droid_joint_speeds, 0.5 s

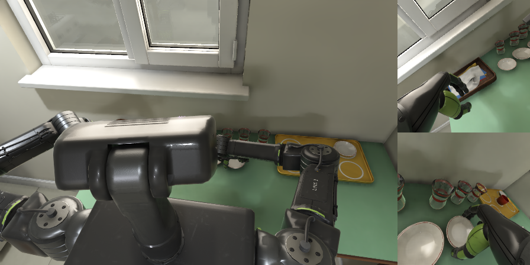R joints 76 22 -99 96 -140 94 -54, 520 -99 22, 8 6 -99, 70 -71 2, 78, tips 15 0 124, 24 93 125, 6 93 125, -10 40 66, -22 39 59. L joints 87 89 -84 129 71 -58 45, 409 318 180, 2 -12 -99, -100 5 -2, 21, tips 15 -29 124, 23 -65 126, 7 -65 125, -10 -40 66, -21 -39 60. Torso joints 381. Base. Camera -108 -97 819, 68 16 -71, 17 -98 -5

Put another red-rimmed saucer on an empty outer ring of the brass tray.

[0.00, 0.00, 0.00, 0.00, 0.00, 0.00, 0.00, 0.37, 0.000, 0.020, 0.000, 0.001, -0.011, -0.001, 0.000, -0.011, -0.001, 0.000, 0.000, -0.010, 0.003, 0.002, -0.011, 0.00, 0.00, 0.00, 0.00, 0.00, 0.00, 0.00, 0.79, 0.000, 0.000, 0.000, 0.000, 0.000, 0.000, 0.000, 0.000, 0.000, 0.000, 0.000, 0.000, 0.000, 0.000, 0.000, 0.000, 0.000, 0.000, 0.000]
